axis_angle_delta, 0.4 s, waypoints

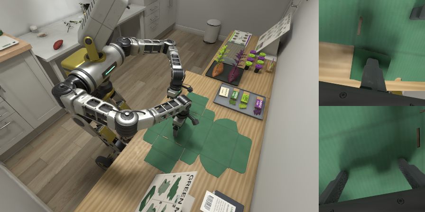R 504 5 785, 1 0 -100, -12 -99 0, 100. L 414 137 803, 3 -21 -98, -13 -97 20, 0. Base. Camera 600 -515 1552, -26 61 -75, 92 40 1

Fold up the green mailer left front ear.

right position: 0.0 0.0 -1.1; rotation: 0.40 0.75 -0.53 0.2; gripper: 10.0
left position: 0.1 0.5 0.2; rotation: -0.95 0.24 0.20 0.1; gripper: 0.0
base: 0.0 0.0 0.0
